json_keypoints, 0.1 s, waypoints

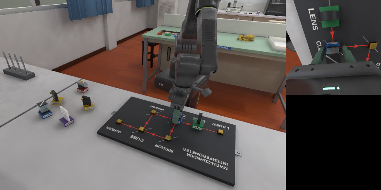R 465 189 37, 0 0 -100, 98 22 0, 54. Camera 1005 408 486, -68 -50 -53, -61 79 3
{"arm": {"points": [464.8, 189.2, 156.7, 428.8, 180.7, 36.8, 500.7, 196.9, 36.6]}}

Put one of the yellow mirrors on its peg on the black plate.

{"arm": {"points": [464.0, 188.0, 191.5, 428.1, 180.6, 71.4, 500.2, 196.1, 71.5]}}
